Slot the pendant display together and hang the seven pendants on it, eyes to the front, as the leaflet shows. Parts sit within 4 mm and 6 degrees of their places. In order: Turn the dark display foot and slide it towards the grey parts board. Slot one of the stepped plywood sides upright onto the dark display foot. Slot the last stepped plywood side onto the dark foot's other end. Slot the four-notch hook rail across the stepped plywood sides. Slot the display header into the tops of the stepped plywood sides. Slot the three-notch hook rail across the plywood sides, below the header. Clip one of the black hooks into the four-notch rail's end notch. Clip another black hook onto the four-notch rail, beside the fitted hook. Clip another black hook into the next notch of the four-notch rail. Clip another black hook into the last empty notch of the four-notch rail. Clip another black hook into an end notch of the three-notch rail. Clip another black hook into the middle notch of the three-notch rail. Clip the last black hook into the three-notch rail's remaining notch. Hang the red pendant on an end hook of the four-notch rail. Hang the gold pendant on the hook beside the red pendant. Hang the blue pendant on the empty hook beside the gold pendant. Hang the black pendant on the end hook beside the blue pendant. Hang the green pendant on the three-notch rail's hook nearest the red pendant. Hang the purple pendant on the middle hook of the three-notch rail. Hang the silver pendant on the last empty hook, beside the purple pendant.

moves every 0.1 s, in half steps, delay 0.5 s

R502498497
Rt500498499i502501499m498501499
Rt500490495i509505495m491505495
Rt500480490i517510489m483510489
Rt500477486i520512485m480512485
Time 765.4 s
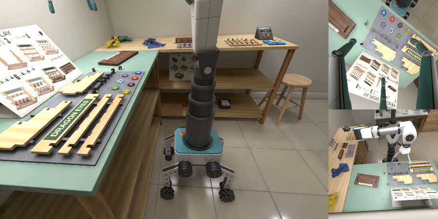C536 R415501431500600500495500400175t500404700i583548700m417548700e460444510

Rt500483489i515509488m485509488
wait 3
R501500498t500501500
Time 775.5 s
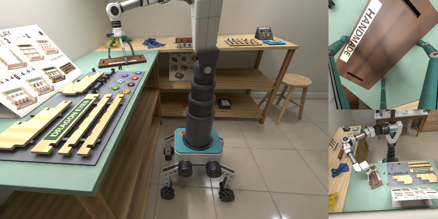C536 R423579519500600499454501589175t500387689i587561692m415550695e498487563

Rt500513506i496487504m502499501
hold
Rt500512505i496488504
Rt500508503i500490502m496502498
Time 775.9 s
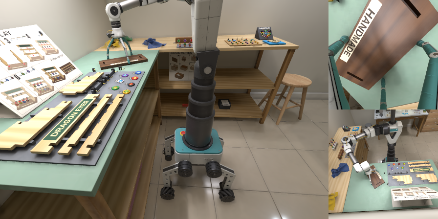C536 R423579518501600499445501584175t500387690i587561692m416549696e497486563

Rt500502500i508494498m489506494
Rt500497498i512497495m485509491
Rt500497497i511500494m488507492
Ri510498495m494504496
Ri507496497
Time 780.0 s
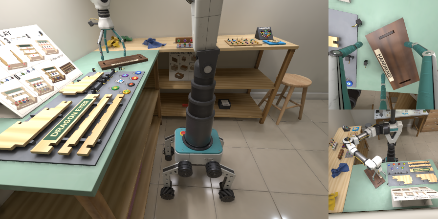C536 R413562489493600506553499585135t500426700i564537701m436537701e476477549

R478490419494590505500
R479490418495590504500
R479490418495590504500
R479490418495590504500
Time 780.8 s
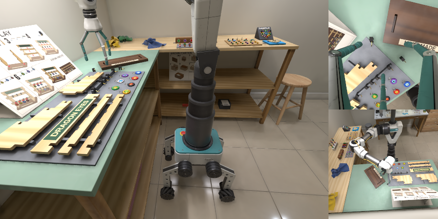C536 R406561464494599508600506504142t500422699i567539700m433538699e459475529

R478490419492590502500
R478490419492590502500
R479488420492588502500
R481488424492584502500
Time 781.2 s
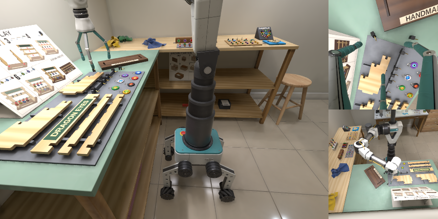C536 R403559451496600508590507458142t500422699i567539700m433538699e453474518

R482490430493580500500
R486490439493570500500
R488492451496558499500
R491494463496542499500
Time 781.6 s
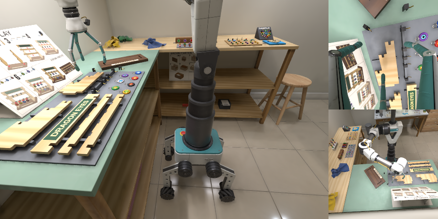C536 R399558439499600505560505420142t500422699i567539700m433538699e448475508

R496494473497530501500
R498496484
hold
hold
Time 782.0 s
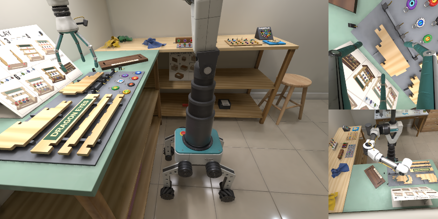C536 R396557428500600502523502403142t500422699i567539700m433538699e446475500

hold
hold
hold
hold
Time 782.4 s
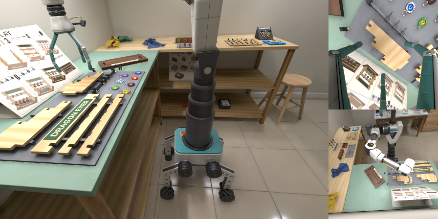C536 R395557424500600500506500400142t500422699i567539700m433538699e445475498

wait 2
R502516497
R501536496
R502562494
R500578493
R502574494502500501500
R501562496
R501546498
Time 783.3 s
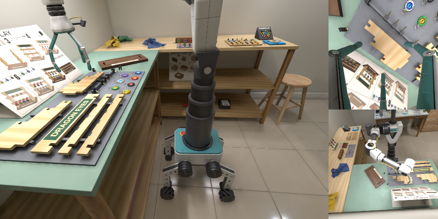C536 R395557424500600500506500400142t500422699i567539700m433538699e445476497

R501538498
hold
R501512498
hold
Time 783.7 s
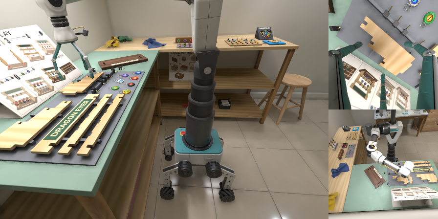C536 R395569424500600500506500400142t500422699i567539700m433538699e444482496

Rt500503500i498499500m503498500
Rt500505500i496498500m505497500
Rt500505500i496498500m505497500
Rt500505500i496498500m505497500
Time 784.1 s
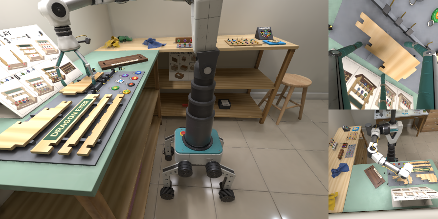C536 R395575424500600501506501400142t500422699i567539700m433538699e444484496

Rt500505500i496497500m505497500
Rt500505500i496497500m506497500
Rt500506500i499500500m502500500
Rt500504501i494497501m506497501
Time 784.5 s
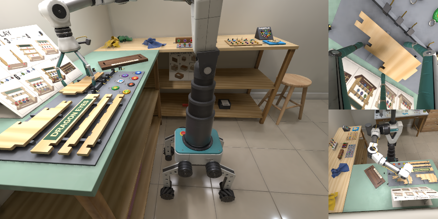C536 R395575423500600501506501400135t500426699i564537699m436536699e444485496

Rt500509501i485492501m514493501
Rt500513501i478487501m521489501
R504496498t500513500i478488501
R504484498i477488501m519493500
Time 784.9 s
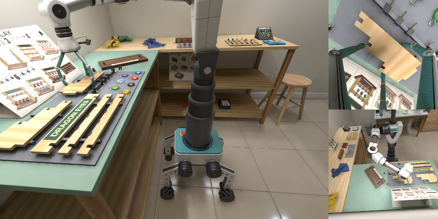C536 R395575423500600501506501400126t500431699i562535699m440534699e444485496

R501470498i477489501m519495500
R501452498i478489501e502474501
R501442498t500509500i479490501m520496500e503468502
R503444499
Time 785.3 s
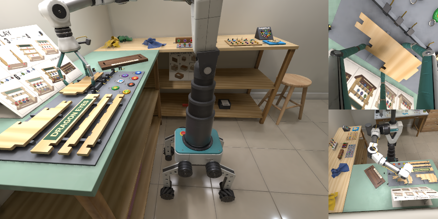C536 R395575423500600501506501400120t500436700i561534699m443530700e444485496

R504454498
R501468498
Ri477491501m520496500
hold
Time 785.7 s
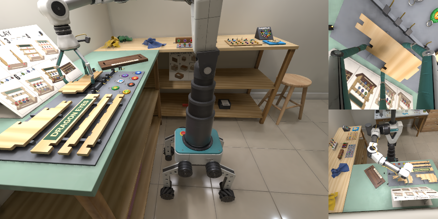C536 R395571423500600501506501400118t500438700i562535700m444530700e444481496

hold
hold
R502480497
R504464498
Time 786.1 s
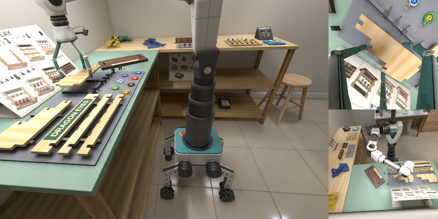C536 R395564424500600501506501400118t500438700i562535700m444531700e445478496

R504454498t501507501i476492501m521496500
R503454499
R501466498t501506500
R501480498t501506500
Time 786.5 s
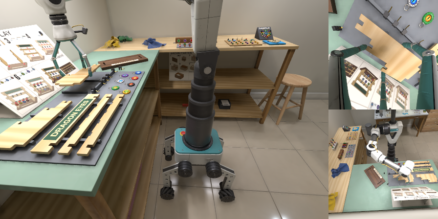C536 R395564424500600501506501400119t500439700i562535700m445532700e445478496

Rt501505500
Rt501505500m521496499
Rt501505500
Rt501505500i475493500
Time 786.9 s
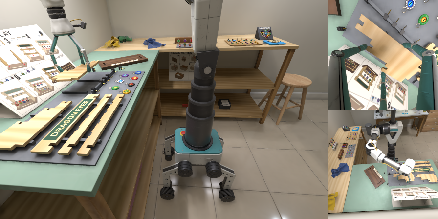C536 R395557424500600501506501400119t500439700i562535700m445533700e445475497

Rt501505500i475493501
Rt501505500 B499506500
Rt501505500m521495500 B497517499
Rt501504500 B495530498
Rt501504501i475493501 B493541497
Rt501504501 B491551497
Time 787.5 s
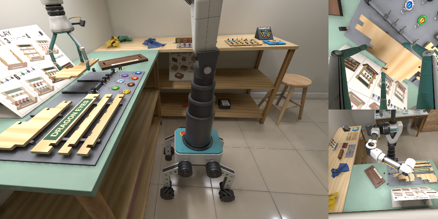C536 R395556424500600501506501400119t500439700i562536700m444533700e445474496

Rt501504500 B490558497
Rt501504500 B489563496
Rt501504500 B489564496
Rt501504500 B489564496
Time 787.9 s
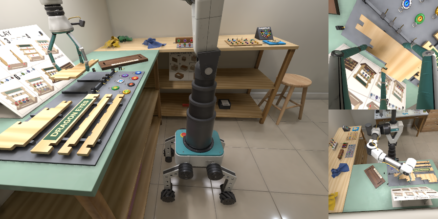C536 R396556417500600500506500400119t500439700i562536700m444533700e446474485

Rt501504500i475494501 B490561497
Rt501504500 B490557497
Rt501504500 B491550497
Rt501504500 B493542497
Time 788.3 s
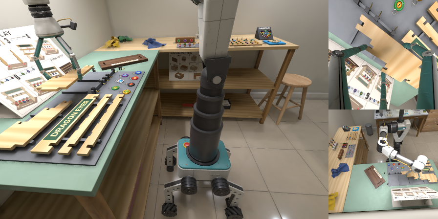C536 R399556391500600501505501400119t500439700i562536700m444533700e450474459

Rt501504500 B495531498
Rt501504500 B496519499
Rt501503500
Rt501503500
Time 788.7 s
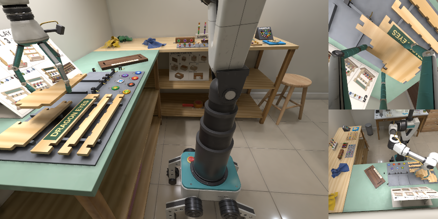C536 R401556367500600501504501400119t500439700i561537700m444533700e454474437

Rt501503500
Rt501504500
Rt501504500
Rt501504500
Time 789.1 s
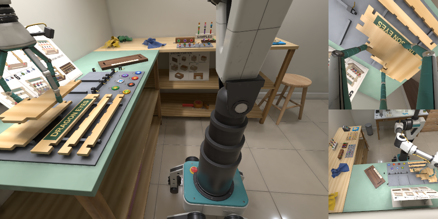C536 R402556355500600501503501400119t500439700i561537700m444533700e455474429

Rt501503500
Rt501503500
Rt501504500
Rt501504500
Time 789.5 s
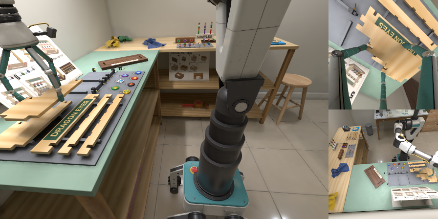C536 R402556358500600500503500400119t500439700i561537700m444533700e455474429

Rt501504500
Rt501503500
Rt501503500
Rt501504500
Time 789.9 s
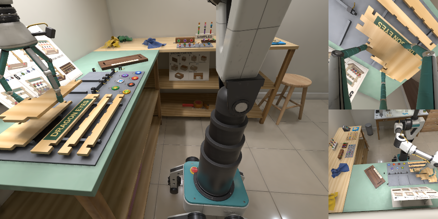C536 R402556357500600501503501400119t500439700i561537700m444533700e455474428

R502496501500498500500t501504500
R499496512501492503500t501504500
R497492529503484507500t501503500
R493490553505472511500t501503500
R491486576507460514500t501504500
R487482605508448520500t501504501
R483478629510436524500t501504501
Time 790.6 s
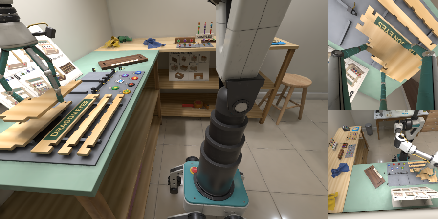C536 R402556357500600501504501400119t500439700i561537700m444533700e455474429

R479474648512426528500t501504500
R478472660514420529500t501504500
R478474667516418530500t501503500e593496641
R479472670516418530500t501503500
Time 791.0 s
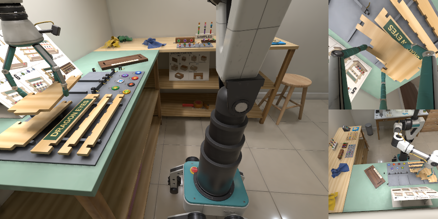C536 R400555368492600503522505403119t500439700i561537700m444533700e458472438

R479472672515418532500t501504500
R479472672515418532500t501504500
R480474675515418535500t501504500
R482474676517418536500t501503500e635544607
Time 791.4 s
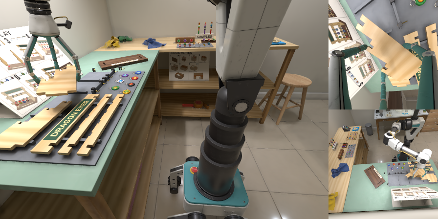C536 R395551392475597503558517420119t500439700i561537700m444533700e469470459

R480476678517418538500t501503500
R480476678519420540500t501503500
R480482678520424542500t501504500
R480486675520426545500t501504500
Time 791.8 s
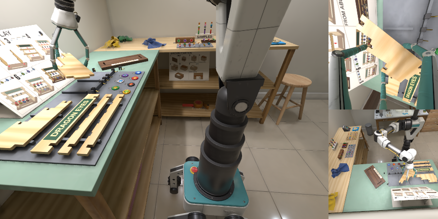C536 R390547418460591495582533453119t500439700i561537700m444533700e488474479

R481494671521432548500t501503500
R482500662519438550500t501503500
R484508641519448547500t501503500
R487514619515458542500t501503500
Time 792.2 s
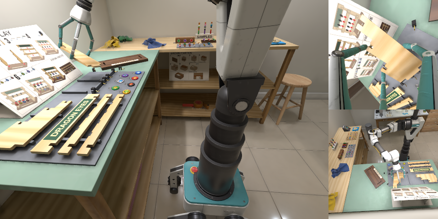C536 R386544445447583482585553493119t500439700i561537700m444533700e507482492

R491514588512470532500t501503500
R494512559509480523500t501503500
R497506532506490516500t501503500
Rt501503500i475492501
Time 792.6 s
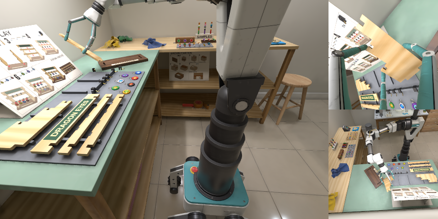C536 R382543469437571468566570526119t500439700i561537700m444533700e517490496

Rt501503500
Rt501503500
Rt501504500
Rt501504500
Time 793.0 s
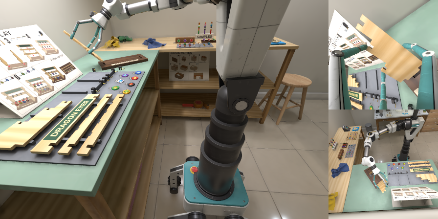C536 R380545481432563462551577537119t500439700i561537700m444533700e519495497

Rt501503500
Rt501503500
Rt501503500
Rt501503500
Rt501503500
R502496497500498500500t501503500
Rt501504500
